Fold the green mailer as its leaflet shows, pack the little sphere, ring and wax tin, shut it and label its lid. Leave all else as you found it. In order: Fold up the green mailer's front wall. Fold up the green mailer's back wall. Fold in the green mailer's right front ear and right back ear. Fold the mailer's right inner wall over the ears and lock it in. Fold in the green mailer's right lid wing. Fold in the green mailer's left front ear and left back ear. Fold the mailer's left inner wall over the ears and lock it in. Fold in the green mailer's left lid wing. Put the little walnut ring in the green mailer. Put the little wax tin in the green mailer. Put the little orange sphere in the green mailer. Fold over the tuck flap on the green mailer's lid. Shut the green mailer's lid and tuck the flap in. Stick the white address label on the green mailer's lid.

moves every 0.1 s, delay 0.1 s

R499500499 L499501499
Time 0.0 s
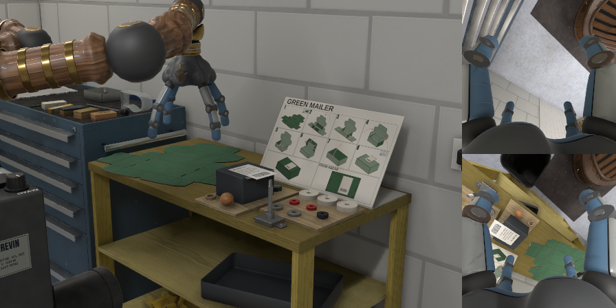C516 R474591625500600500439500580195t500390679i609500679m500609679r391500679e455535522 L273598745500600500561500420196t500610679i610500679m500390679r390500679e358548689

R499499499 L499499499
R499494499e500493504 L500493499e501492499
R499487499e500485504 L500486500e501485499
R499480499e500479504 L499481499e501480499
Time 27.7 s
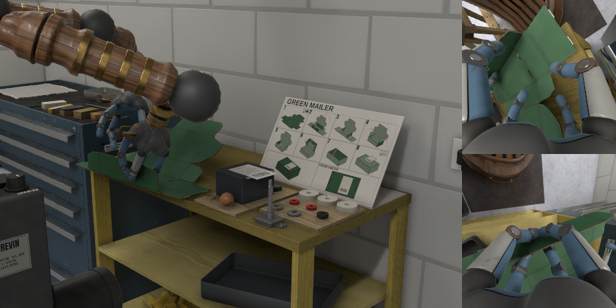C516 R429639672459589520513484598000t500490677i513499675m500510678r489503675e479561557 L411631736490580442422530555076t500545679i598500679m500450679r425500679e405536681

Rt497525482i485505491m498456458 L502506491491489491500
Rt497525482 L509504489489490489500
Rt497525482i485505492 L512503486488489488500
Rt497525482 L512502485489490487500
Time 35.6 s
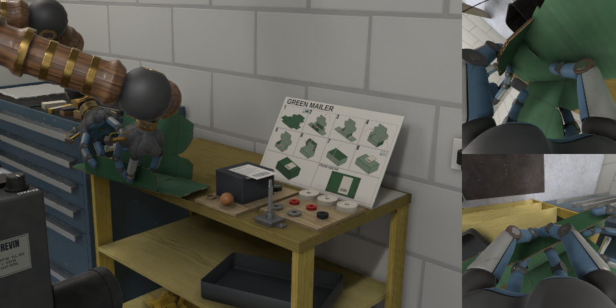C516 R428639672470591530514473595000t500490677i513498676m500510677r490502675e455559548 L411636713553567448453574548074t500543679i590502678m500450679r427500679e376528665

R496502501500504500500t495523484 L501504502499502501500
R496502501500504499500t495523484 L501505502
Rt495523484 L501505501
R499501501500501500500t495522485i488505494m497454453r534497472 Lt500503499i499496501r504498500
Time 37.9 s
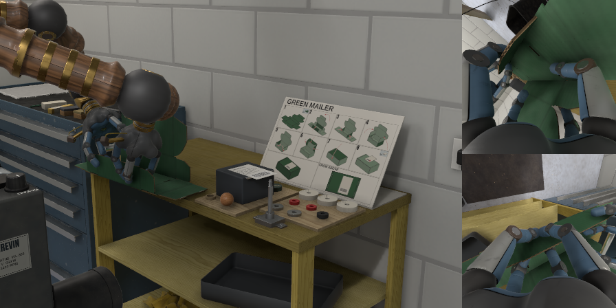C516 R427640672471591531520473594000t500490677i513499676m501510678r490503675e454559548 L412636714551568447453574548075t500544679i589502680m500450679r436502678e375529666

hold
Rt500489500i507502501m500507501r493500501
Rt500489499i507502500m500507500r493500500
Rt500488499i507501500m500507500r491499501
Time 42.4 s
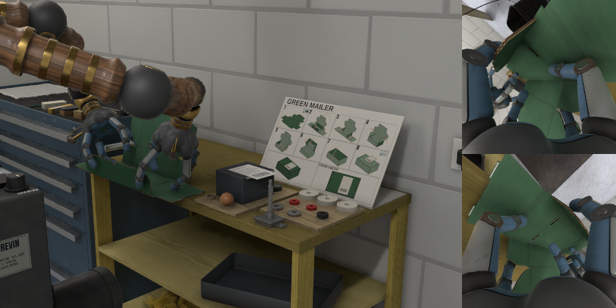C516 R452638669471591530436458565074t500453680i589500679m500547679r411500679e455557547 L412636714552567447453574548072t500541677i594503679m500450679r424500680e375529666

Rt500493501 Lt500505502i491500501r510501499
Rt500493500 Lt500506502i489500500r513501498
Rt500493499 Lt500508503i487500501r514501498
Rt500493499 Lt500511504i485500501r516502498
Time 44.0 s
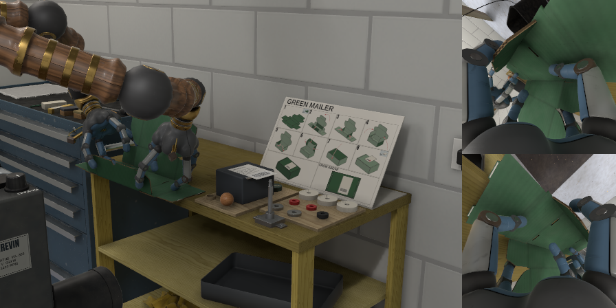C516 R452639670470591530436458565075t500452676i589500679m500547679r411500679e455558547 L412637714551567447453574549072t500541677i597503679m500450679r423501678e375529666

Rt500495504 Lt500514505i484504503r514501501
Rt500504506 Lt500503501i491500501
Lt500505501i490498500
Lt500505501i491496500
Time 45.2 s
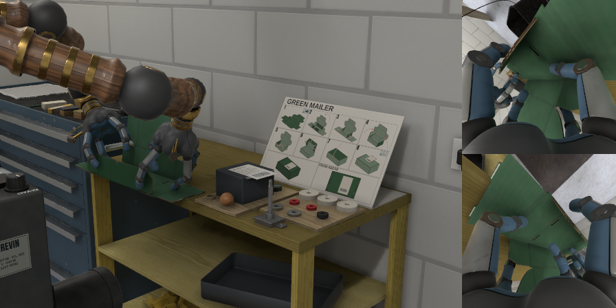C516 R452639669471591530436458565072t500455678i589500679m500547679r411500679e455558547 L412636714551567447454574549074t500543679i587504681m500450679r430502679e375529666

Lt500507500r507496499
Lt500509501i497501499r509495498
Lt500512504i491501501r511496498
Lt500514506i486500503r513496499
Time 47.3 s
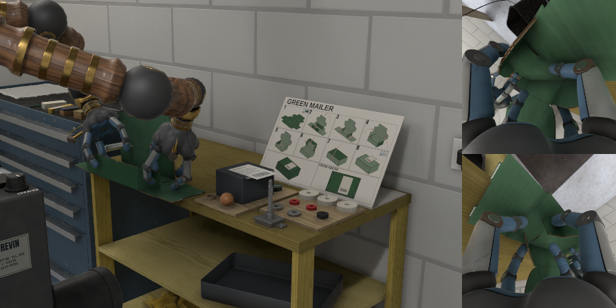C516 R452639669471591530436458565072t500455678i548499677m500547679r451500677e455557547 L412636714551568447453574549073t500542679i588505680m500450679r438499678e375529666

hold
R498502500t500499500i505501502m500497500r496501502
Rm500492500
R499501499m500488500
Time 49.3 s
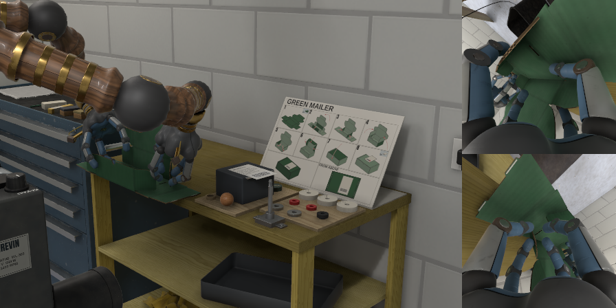C516 R454636667467587538438450560032t500472678i526498677m500523678r471499678e454562539 L412636714551568446454574549073t500542679i590506680m500450679r438497678e375529666

Rt500505500i492504500r508502500
Ri492505500r508502500
Ri495505500r508502500
Ri501503501r508501500
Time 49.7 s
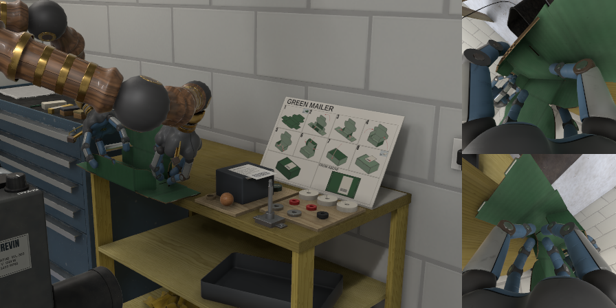C516 R453636667467587538438450560026t500478679i518501678m500523679r474501679e454562539 L412636714551568446454574549073t500542679i590506680m500450679r438497678e375529666

Ri507500502r509500499
Ri508497501r508499497
Ri508495500r505498496
hold
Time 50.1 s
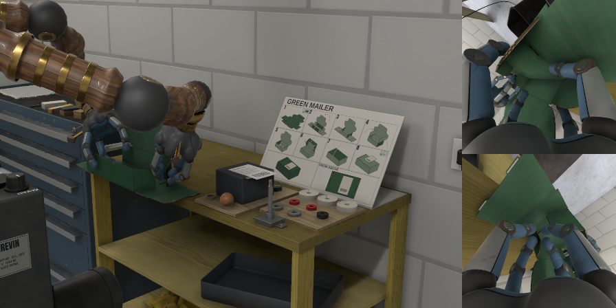C516 R454636667467587538438450560025t500478679i520501679m500523679r482501680e454562539 L412636714551568446454574549073t500542679i590506680m500450679r439497678e375529666

hold
hold
hold
R499501502500505499500i499502501r495501502e501497500
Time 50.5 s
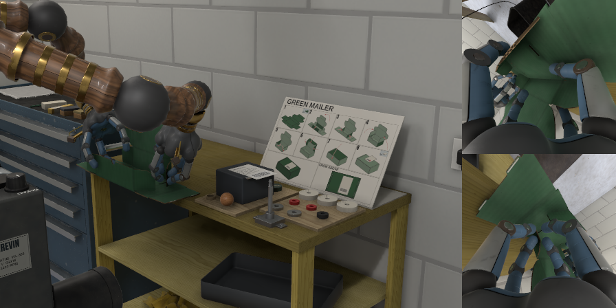C516 R454636667467587537438450560025t500478679i523497678m500523679r484499677e454562539 L412636714551568446454574549073t500542679i590506680m500450679r439497678e375529666

R499502504500511498500i500501500r499500500
R499502504500513498500t500499500i501500500m500501500
R498501504500513498500t500498500i503500500m500502500r500500499
R498501504499514499500e502496498
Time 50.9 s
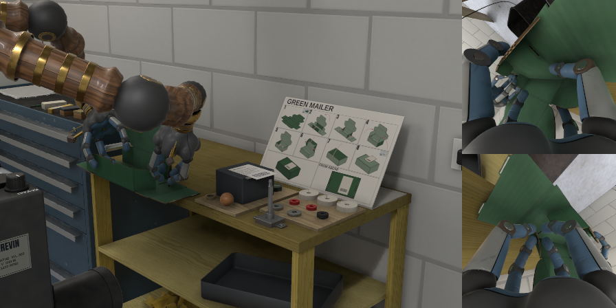C516 R454637668473587541445451568025t500478679i522497677m500523679r482498677e454561537 L412636714551568446454574549073t500542679i590506680m500450679r439497678e375529666

R497501504499514499500
R496500504499512499500i504501501
R494500503500509499500
R491500501500505500500i504501501
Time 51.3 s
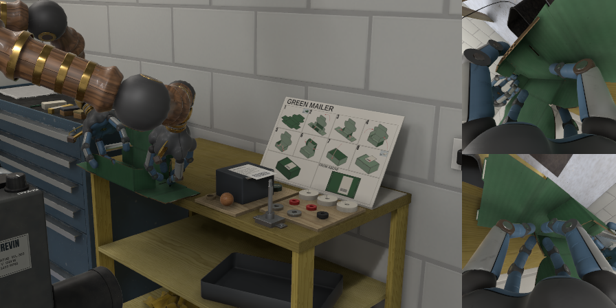C516 R454637669483588544459453578029t500476679i523496677m500524679r482498677e455560535 L412636714551568446454574549073t500542679i590506680m500450679r439497678e375529666

R489500498500503500500
R488499498500499500500i503502501r500502500
R489499498500495500500i504502502
R490498498501489501500
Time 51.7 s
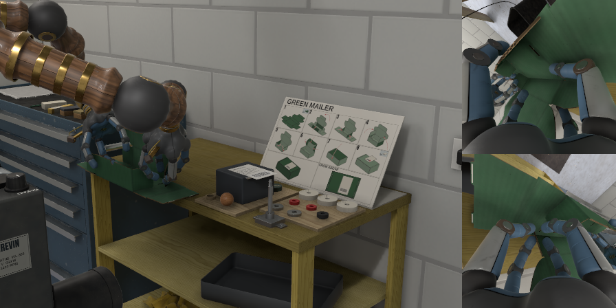C516 R451636669485588545462453580029t500476679i523496676m500524679r481498677e455561534 L412636714550568446454574549073t500542679i591507680m500450679r439496678e375529666

R491498498502486501500i506501503r501502500e501497504
R493499499501490501500 Lt500503500i495495502r489507501
Ri507501503 Lt500505499i492492502r485511501
Ri507502503r501503500 Lt500506499i488489503r483512500
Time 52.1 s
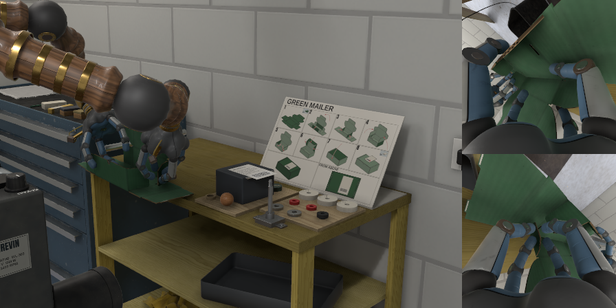C516 R448635668478587544451451573029t500476679i524496677m500524679r481498677e455560534 L412636714550568446454574550073t500542679i594507679m500450679r437497678e375529666

Rr501502500 Lt500509501i485488503r488509499
Lt500512503i483489502r500502499
R497500500 Lt500514505i482491502r513493500
Ri504502502
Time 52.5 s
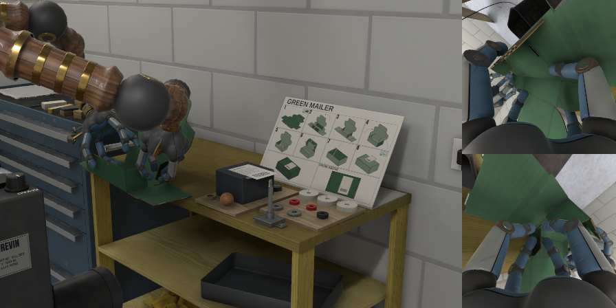C516 R448635668477587543451451572029t500476679i526497678m500524679r481499678e455560534 L412637714551567446455574550072t500542676i593502680m500450679r420509678e375529667

Lt500504503i496503500
Lt500506505i496505500
Ri503502501 Lt500508505i494507499
Rr500501500 Lt500511506i491506500
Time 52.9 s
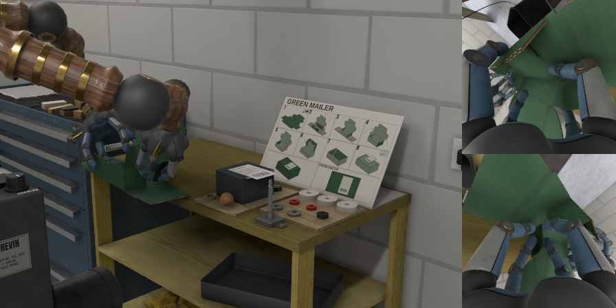C516 R447635668477587543451451572029t500476679i528497679m500524679r482499677e455560534 L412636714551567446454574549072t500541678i593504680m500450679r428503679e375529666

Ri500501500 Lt500515504i488504500
Lt500518503i486501501
Ri499500499
Ri499500499
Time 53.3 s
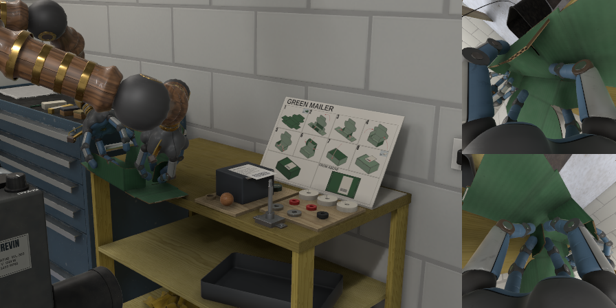C516 R447635668477587543451451572029t500476679i528498679m500524679r482499677e455560534 L412636714551568447453574549073t500542679i591508679m500450679r429503679e375529666

Ri498500499
R500501502500499499500r499501500
R504501504500497499500i498499500
R507500507500495500500i499499500
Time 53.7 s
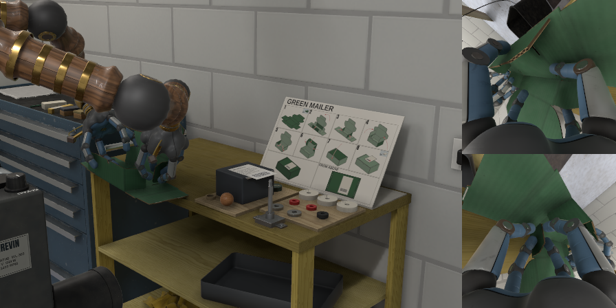C516 R447635668477587543450452572029t500476679i527498678m500524679r482498677e455560535 L412636714551567447453574549074t500543679i591508679m500450679r429504679e375529666

R508500508500495500500
R508500509500495500500
R508500509500495500500i498501499r499502500
R508501510500494500500
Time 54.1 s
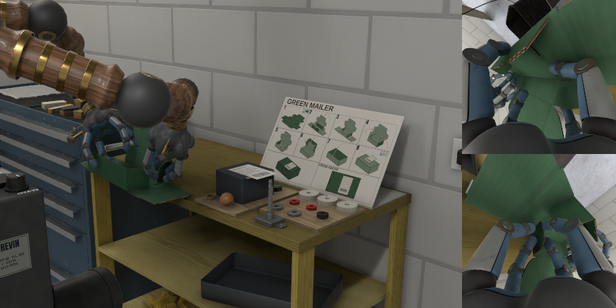C516 R451635671474587541445452568029t500476679i527496679m500524679r482498677e455560540 L412636714552568448453574549074t500543679i589506679m500450679r428504679e375529666

R508501510500494499500
R507499507500496499500i498500500e501494515
R503496502500498500500i497500500e502493508
R503492498r500499500e502494502
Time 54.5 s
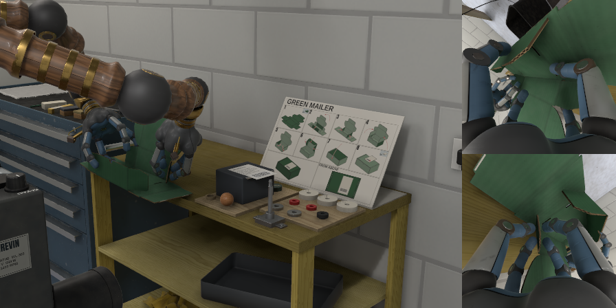C516 R455635675471587539440451563029t500476679i525497678m500524679r481500677e455559546 L412636714552568447453574549074t500543679i589507679m500450679r428504679e375529666

R504485494i499501500r497499501e504490498
R505482490i501502500r496499501
R504484486501499500500i501502501r496500502
R502487482502498501500i501502501r497501501
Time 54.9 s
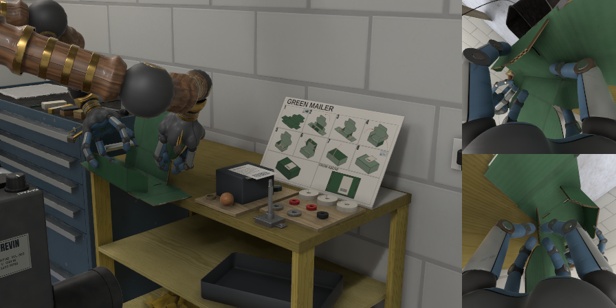C516 R457629672471587539439452563029t500476679i523498678m500524679r479499677e456555543 L412636714552568447453574549074t500543679i589507679m500450679r428504679e375529666

R501489475503498502500r498501501
R498492475504498502500i501501500
R497496486
Rr499500500
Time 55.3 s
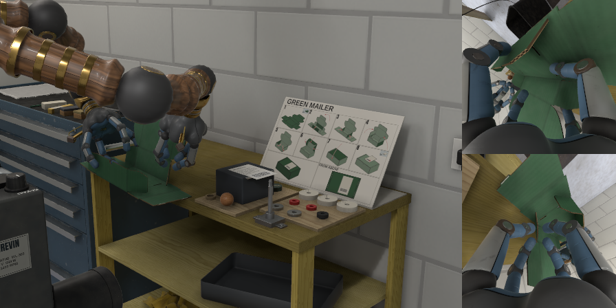C516 R458624663468585542439448559029t500476679i524499679m500524679r476500679e456557531 L412636714551568447453574549074t500544679i589507679m500450679r428504679e375529666

hold
R499501501
Rt500488499i508500500m500508500r492500500
Ri509500500r492500500
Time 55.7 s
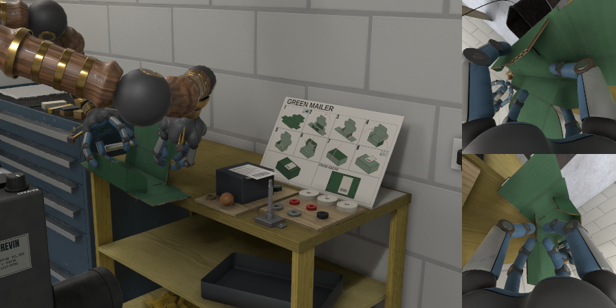C516 R457624662467585542439447559029t500476679i525500679m500524679r476500679e456557531 L412636714551568447453574549074t500543679i589507679m500450679r429503679e375529666

Rt500486499i514500503m500508499r486500503
Rt500486501i516500504m500508499r484500504
Rt500489501i517500504m500508499r484500504
Ri515500502m500510500r485500502
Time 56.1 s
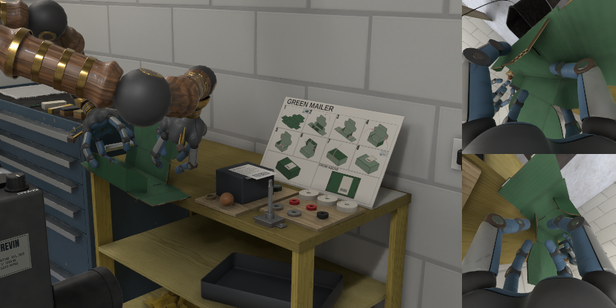C516 R457624662467585542439447559054t500459678i539500681m500533678r462500681e456557531 L412636714551568447453574549074t500543679i589507679m500450679r429503679e375529666

Ri514500501m500512501r486500501
Ri514500500m500509501r486500500
Ri514500500r486500500
Ri514500499r486500499
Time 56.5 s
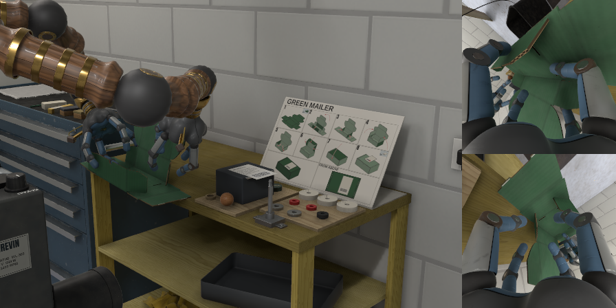C516 R457624662467585542439447559073t500453679i556500683m500545679r444500683e456557531 L412636714551568447453574549074t500543679i589507679m500450679r429503679e375529666

Ri514500499r486500499
Ri514500499r486500499
Ri514500498r486500498
R495501498500503500500i513500498r486500498
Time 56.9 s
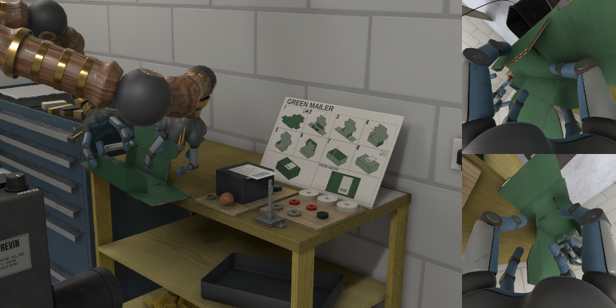C516 R457624662467585542439447559075t500453679i573500682m500547679r428500682e456557531 L412636714551568447453574549074t500543679i589507679m500450679r429503679e375529666

R485503494499510500500i513500497r487500497e500498486
R478505491499515501500r491500498e499500480
R479507494500515501500
R483512500499513501500
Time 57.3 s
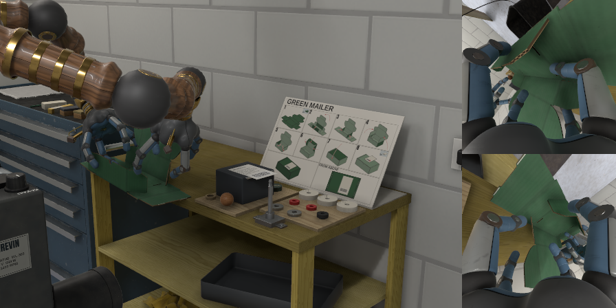C516 R453625660473585545447447567075t500453679i588500679m500547679r413500679e456557525 L412636714551568447453574549074t500543679i589507679m500450679r429503679e375529666

R486519507497510500500
R488523511497507500500
R490521512498505500500
R496515510498504500500
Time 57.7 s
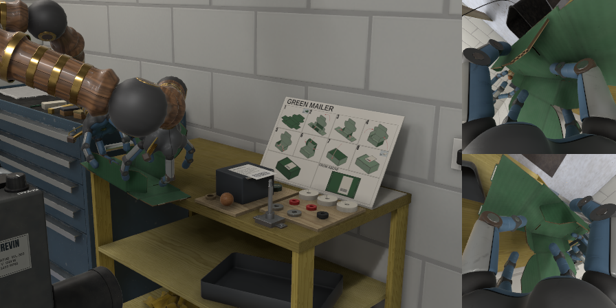C516 R447632662480586547459449576075t500453679i590500679m500547679r411500679e454561525 L412636714551568447453574549074t500543679i589507679m500450679r429503679e375529666

R503508510499503501500e501498515
R507503511499500501500
R511501510499497500500
R511501510500494500500
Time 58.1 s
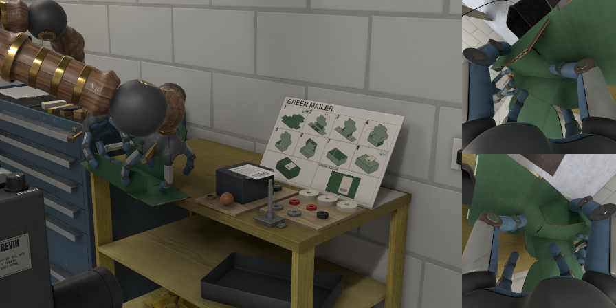C516 R448637666480587546463450578075t500453679i590500679m500547679r411500679e454562531 L412636714551568447453574549074t500544679i589507679m500450679r429503679e375529666

R513500511501493500500i496501501
R512500512500493499500i492502501
R510500510500493499500i489502501
R505501506499491499500i487503501
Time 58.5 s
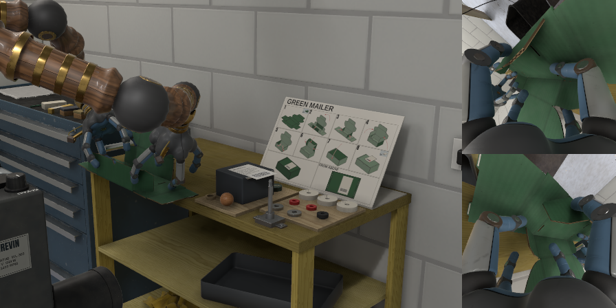C516 R453637671475587543455450574075t500453679i592500679m500547679r411500679e454561538 L412636714552568448453574549075t500544679i586506680m500450679r428504679e375529666

R498500499498487497500i489502501
R492499495497486496500i492501501e504488514
R492501494496490497500i500499501
R494503496496494498500i507498500
